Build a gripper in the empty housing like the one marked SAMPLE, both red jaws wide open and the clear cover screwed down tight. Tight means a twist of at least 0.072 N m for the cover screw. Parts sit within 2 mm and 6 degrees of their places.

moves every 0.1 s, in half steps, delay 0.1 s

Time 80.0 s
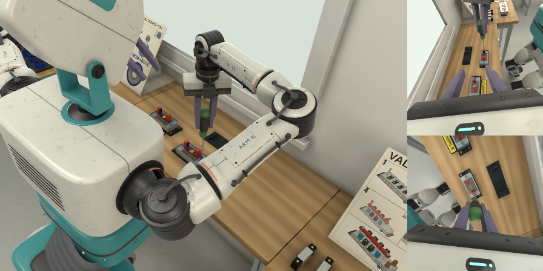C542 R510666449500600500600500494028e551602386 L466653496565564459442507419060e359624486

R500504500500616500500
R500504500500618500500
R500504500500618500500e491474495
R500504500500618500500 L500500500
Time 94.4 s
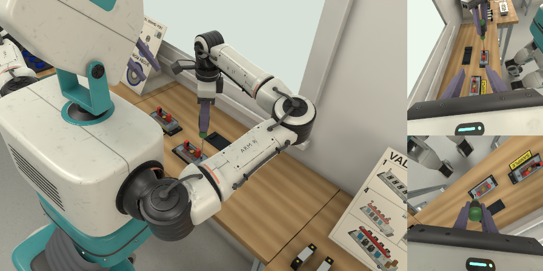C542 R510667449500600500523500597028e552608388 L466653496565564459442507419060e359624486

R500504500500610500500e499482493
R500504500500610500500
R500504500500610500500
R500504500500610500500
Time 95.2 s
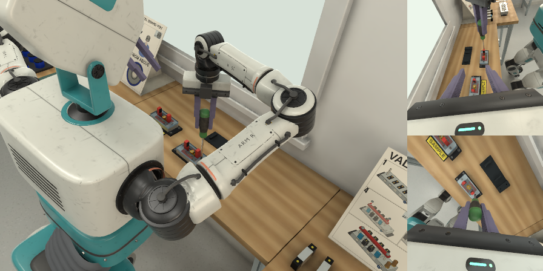C542 R510667449500600500599500484028e551601386 L466653496565564459442507419060e359624486

R502504501500506500500
hold
R500496500
R500458500e492472493
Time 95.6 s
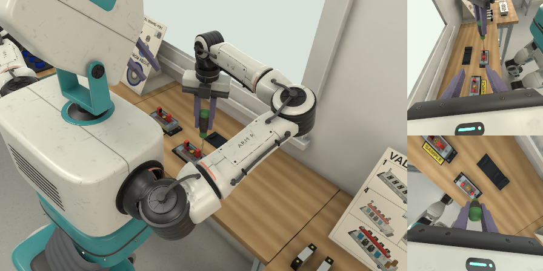C542 R510667449500600500598500482028e551601386 L466653496565564459442507419060e359624486

R499420502500494500500
R488420509500458500500
R478468520500416500500
R478494527500398500500
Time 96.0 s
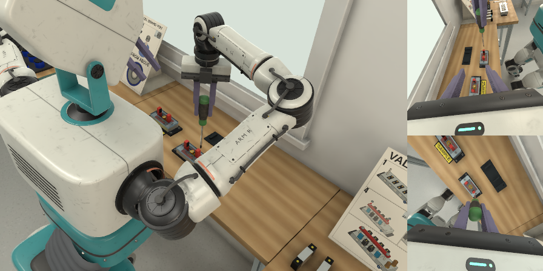C542 R508654451500600500599500514028e548597388 L466653496565564459442507419060e359624486

R476498528500396500500
R473498524500396500500
R475500525500396500500
R477504526500396500500
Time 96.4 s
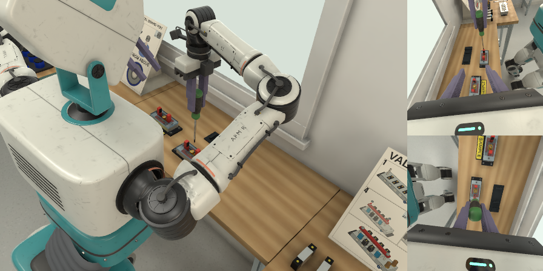C542 R502654457500600500560500580028e543601395 L466653496565564459442507419060e359624486

R476504528500396500500
R475504525500396500500
R475508525500396500500
R478516524502400501500
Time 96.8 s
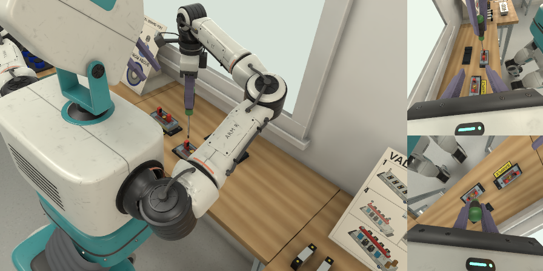C542 R497655463501600500487500599028e537604402 L466653496565564459442507419060e359624486

R479522521499410502500
R486532513500444500500
R493540505
R499532502
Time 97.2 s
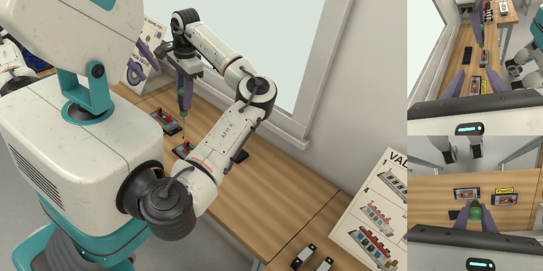C542 R494662466501600500446500584028e535609405 L466653496565564459442507419060e359624486

R500520500
R500512500
R500508500
R501506498500498500500
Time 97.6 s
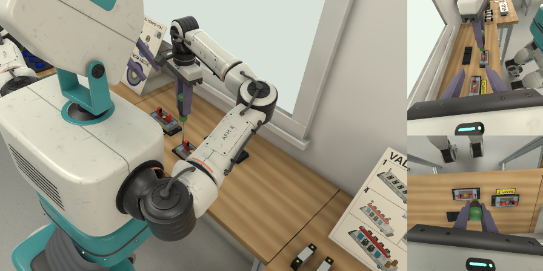C542 R494666466500600500446500584028e536611405 L466653496565564459442507419060e359624486

R501506498
R500506500
hold
hold
R500504500500548500500
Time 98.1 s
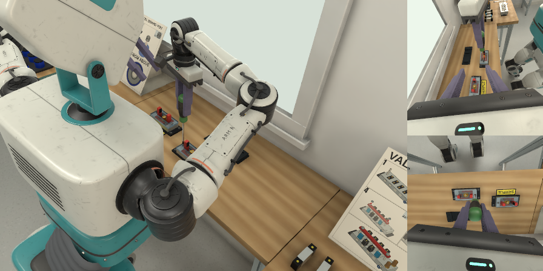C542 R494666466500600500446500584028e536611405 L466653496565564459442507419060e359624486

R502504501500596500500e500486496
R502504501500612500500
R500504500500614500500
R501504498500614500500
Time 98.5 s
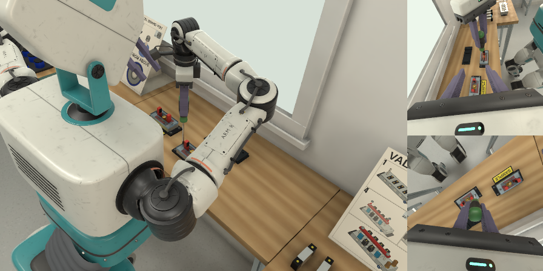C542 R494666466500600500519500598028e536608404 L466653496565564459442507419060e359624486

R501504498500614500500
R500504500500614500500
R500504500500614500500
R500504500500614500500
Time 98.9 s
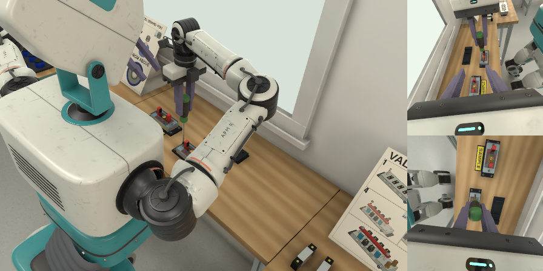C542 R494666465500600500586500551028e536606403 L466653496565564459442507419060e359624486

R500504500500614500500
R500504500498616499500
R500504500498616499500
R500504500499614497500
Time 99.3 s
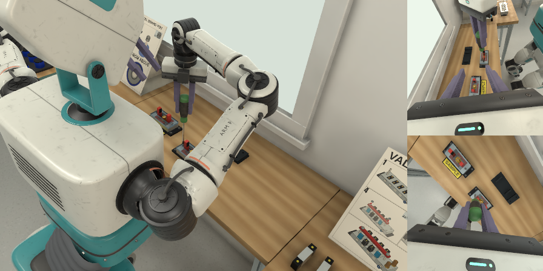C542 R494666466499600500595501468028e535603403 L466653496565564459442507419060e359624486

R498504499501614498500
R500504500501614498500
R500504500500614500500
R500504500498614499500
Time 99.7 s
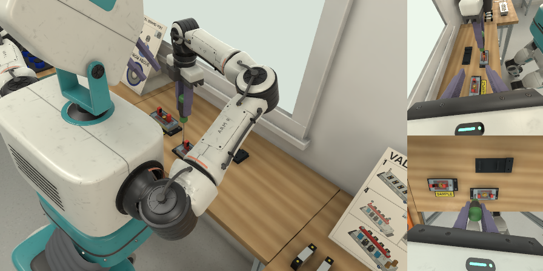C542 R494666465500600500539500408028e535599402 L466653496565564459442507419060e359624486

R500504500498608499500e489476496
R500504500500568500500
R500504500500524500500
hold
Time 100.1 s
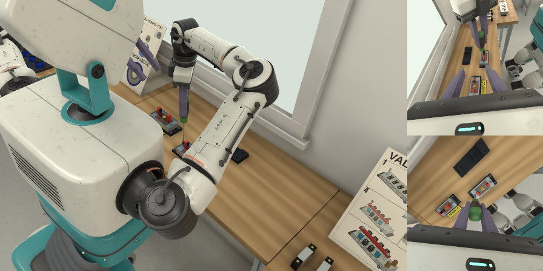C542 R494666465500600500489500401028e533596401 L466653496565564459442507419060e359624486

hold
R500496500500464500500
R500492500500426500500
R500492500500400500500
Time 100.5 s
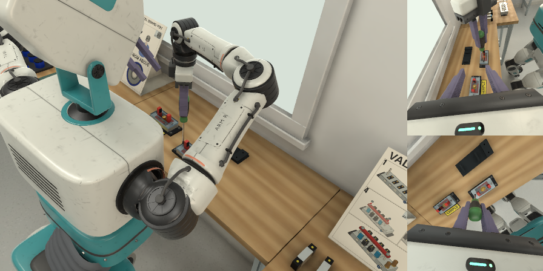C542 R494665466500600500516500401028e534597401 L466653496565564459442507419060e359624486

R500496500500388500500
R500498500500384500500
R500500500500382500500
R500500500500382500500
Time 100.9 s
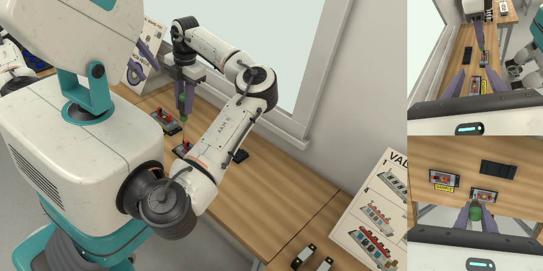C542 R494665466500600500585500448028e535601402 L466653496565564459442507419060e359624486

R500500500500382500500
R500500500500382500500
R500500500500380500500
R500500500500380500500
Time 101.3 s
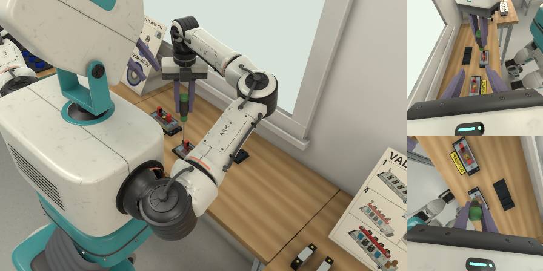C542 R494665466500600500594500534028e536605403 L466653496565564459442507419060e359624486

R500500500499382502500
R500500500499382502500
R500500500500382500500
R500500500500382500500
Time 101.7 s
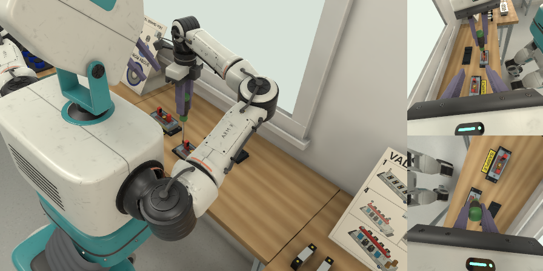C542 R494665466500600500533500594028e536608404 L466653496565564459442507419060e359624486

R500498500500380500500
R500500500500380500500
R500500500500382500500
R500500500500382500500
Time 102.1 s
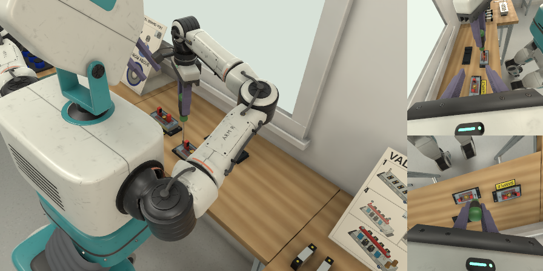C542 R494665466500600500447500585028e536611405 L466653496565564459442507419060e359624486

R500500500500380500500
R497500501500380500500
R500500500500390500500
R500506500501432498500
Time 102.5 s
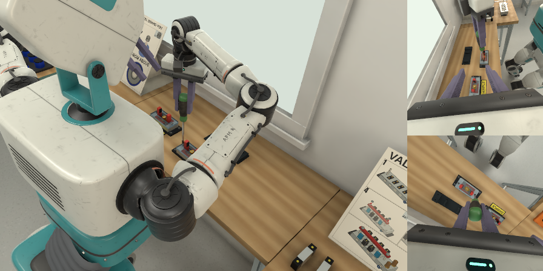C542 R494665466500600500401500514028e536613405 L466653496565564459442507419060e359624486

R500510500501484498500
R500508500500544500500
R502504501500592500500
R500504500500612500500
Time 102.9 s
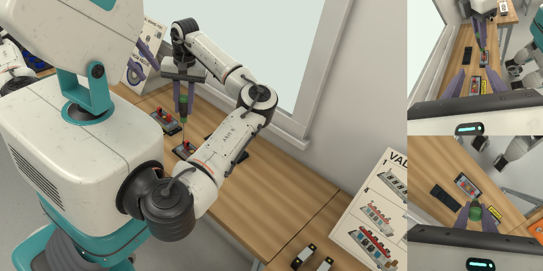C542 R494666466500600500407500537028e536613405 L466653496565564459442507419060e359624486

R500504500500616500500
R500504500500618500500e499486497
R502504501500618500500
R500504500500618500500
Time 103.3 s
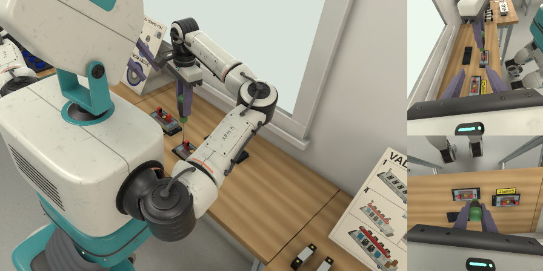C542 R494666466500600500468500595028e536610405 L466653496565564459442507419060e359624486

R500504500500618500500
R501504498500618500500
R501504498502618501500
R500504500500618500500
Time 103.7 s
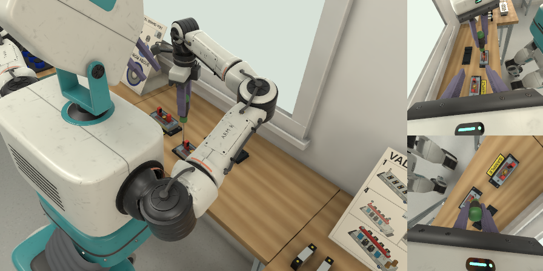C542 R494666465500600500552500586028e536608404 L466653496565564459442507419060e359624486

R500504500500618500500
R500504500500618500500
R500504500500618500500
R500504500500618500500
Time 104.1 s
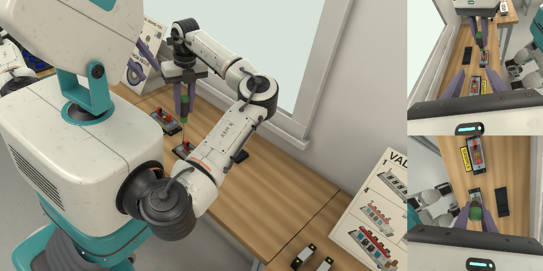C542 R494666465500600500599500515028e536606403 L466653496565564459442507419060e359624486

R500504500500618500500
R500504500500618500500
R500504500501618498500
R499504502498618499500
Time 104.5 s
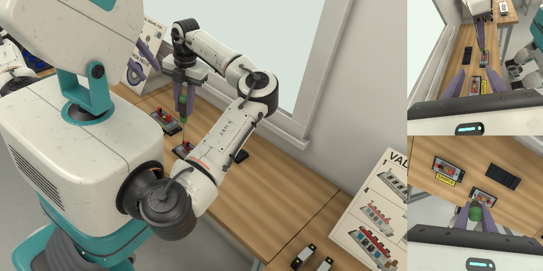C542 R494666465500600500575500434028e535603402 L466653496565564459442507419060e359624486

R499504502498618499500e490476497
R500504500500618500500
R500504500501610498500
R500504500500570500500
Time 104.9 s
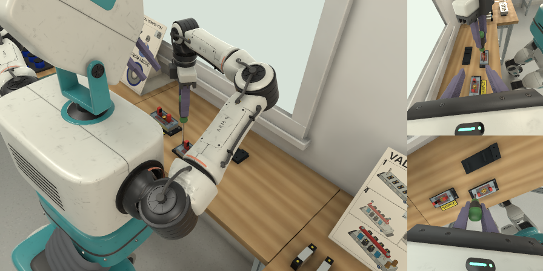C542 R494666465500600500500500400028e534598402 L466653496565564459442507419060e359624486

R500504500500526500500
hold
hold
R502496501500464500500
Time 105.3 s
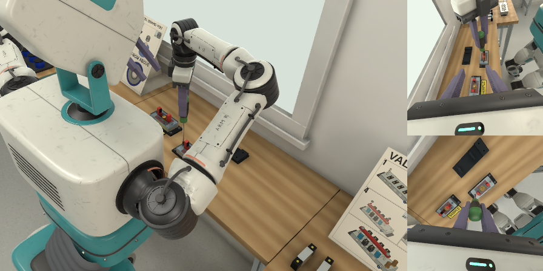C542 R494666465500600500488500401028e534597401 L466653496565564459442507419060e359624486

R500492500500424500500
R500492500500400500500
R500496500500388500500
R502498501500382500500
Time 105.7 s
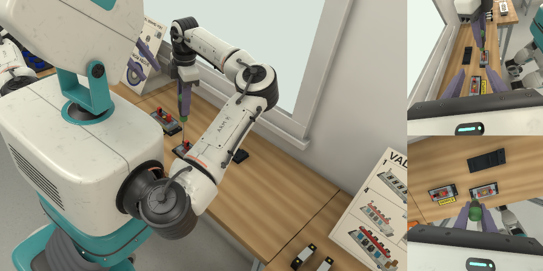C542 R494665465500600500555500416028e535600402 L466653496565564459442507419060e359624486

R502500501500382500500
R500500500500382500500
R500500500500382500500
R500500500500382500500
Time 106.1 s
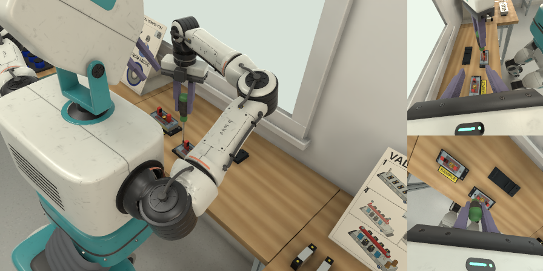C542 R494665466500600500599500490028e536604403 L466653496565564459442507419060e359624486

R500500500500382500500
R500500500500380500500
R500500500500380500500
R500500500500382500500
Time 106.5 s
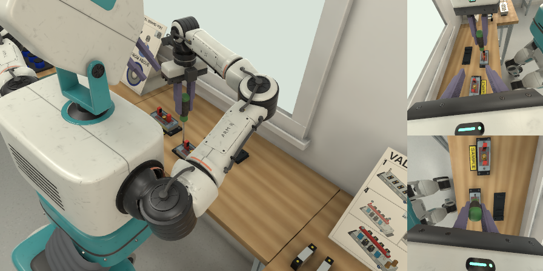C542 R494665466500600500570500571028e536607404 L466653496565564459442507419060e359624486

R500500500500382500500
R500498500500382500500
R500500500498382499500
R500500500498380499500
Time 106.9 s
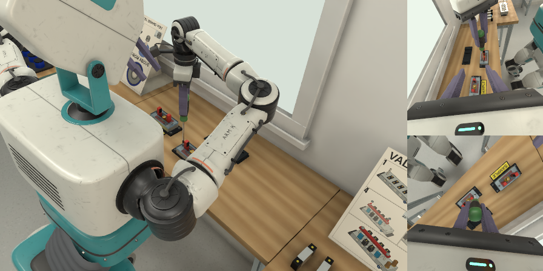C542 R494665466500600500489500599028e536610404 L466653496565564459442507419060e359624486

R499500502500380500500
R500500500500382500500
R500500500500382500500
R500498500500380500500
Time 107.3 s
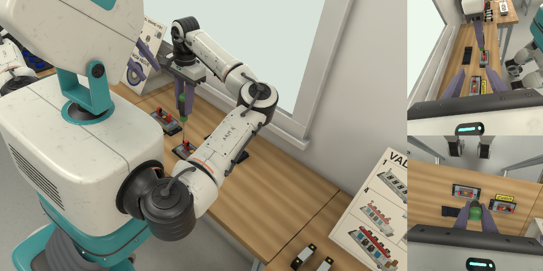C542 R494665466500600500415500553028e536612405 L466653496565564459442507419060e359624486

R500500500500390500500
R500506500500432500500
R498512499500482500500
R500508500500544500500
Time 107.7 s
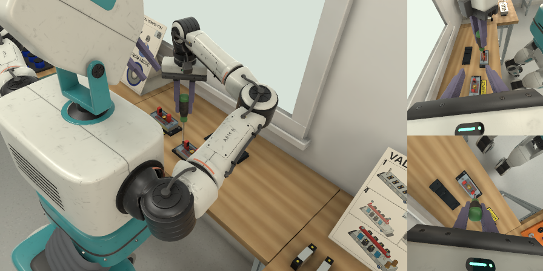C542 R494666466500600500400500505028e536614405 L466653496565564459442507419060e359624486

R500504500500592500500
R500504500500612500500
R500504500500616500500
R502504501500618500500
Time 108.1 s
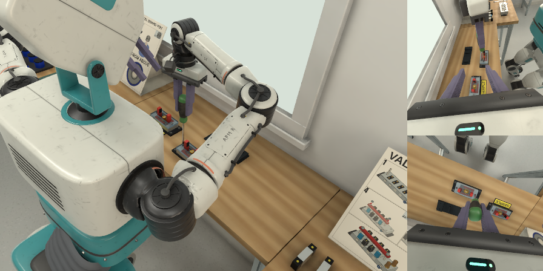C542 R494666466500600500431500572028e536612405 L466653496565564459442507419060e359624486

R502504501500618500500
R500504500500618500500
R500504500500618500500
R500504500500616500500
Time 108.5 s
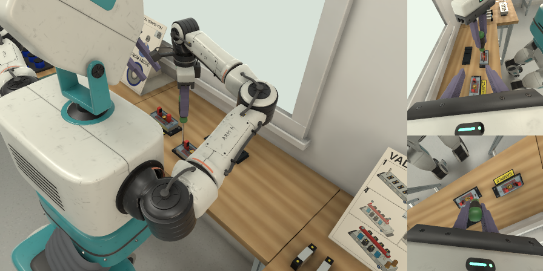C542 R494666466500600500512500599028e536611405 L466653496565564459442507419060e359624486

R500504500500616500500e501484494
R500504500500618500500
R500504500500618500500
R500504500500616500500
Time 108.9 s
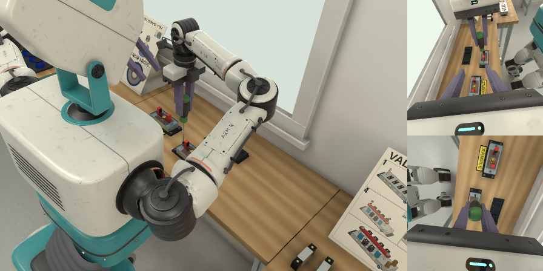C542 R494666466500600500584500555028e536607404 L466653496565564459442507419060e359624486

R500504500501616498500
R500504500501618498500
R500504500500618500500
R500504500500618500500
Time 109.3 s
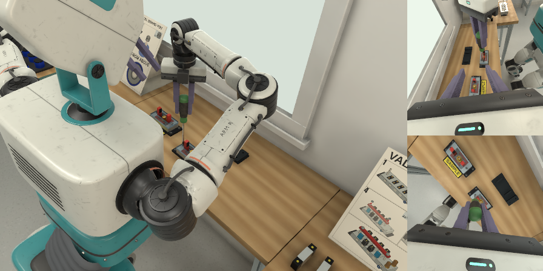C542 R494666466500600500596500471028e536605403 L466653496565564459442507419060e359624486

R500504500500616500500
R500504500501616498500
R500504500500618500500
R500504500500618500500
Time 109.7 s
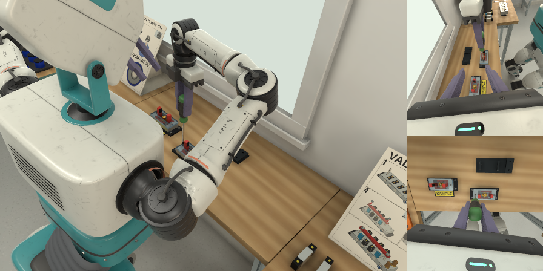C542 R494666465500600500540500408028e535601402 L466653496565564459442507419060e359624486

R500504500500608500500
R499504502498568499500
R499504502498526499500
hold
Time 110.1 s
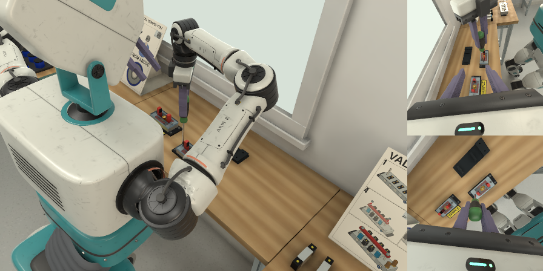C542 R494666466500600500488500401028e534599402 L466653496565564459442507419060e359624486

hold
R501498498500462500500
R501492498500424500500
R501490498500400500500
